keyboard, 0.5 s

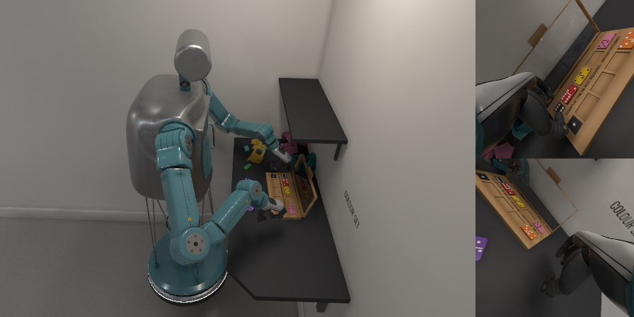R 152 888 754, -1 100 0, 97 1 23, 23, tips 16 21 106, 16 73 108, 6 44 74. L 233 912 1073, 0 100 0, -96 0 29, 22, tips 17 -21 106, 17 -73 107, 6 -43 74. Base. Camera 961, 2 61 79, 100 -3 0

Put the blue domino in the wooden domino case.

B -52 -68 0.0
